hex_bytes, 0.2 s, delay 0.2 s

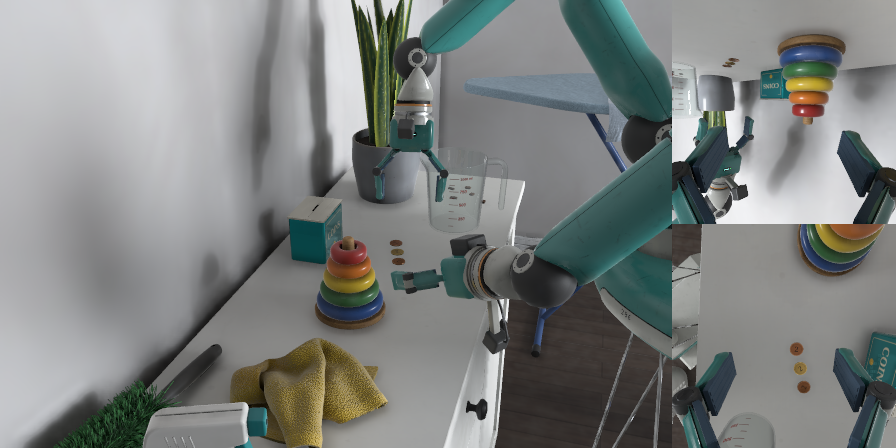R 111 480 1102, -5 96 -29, -98 0 17, 88. L 112 489 867, -46 39 79, -86 -1 -50, 96. Camera 1438, -1 43 90, 100 3 0

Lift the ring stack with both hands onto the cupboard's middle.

800800800800800800158800800800800800800000
